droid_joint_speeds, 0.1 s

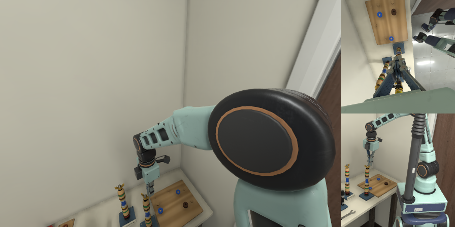R joints -31 17 20 110 -7 53 96, 326 323 276, 1 0 -100, -67 -74 -1, 0. Torso joints 395. Base. Camera 11 156 801, 90 21 -38, 22 -97 0

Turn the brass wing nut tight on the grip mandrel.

[-0.16, -0.09, 0.05, 0.13, 0.02, -0.03, 0.21, 1.00, 0.000, 0.000, 0.000, 0.00]
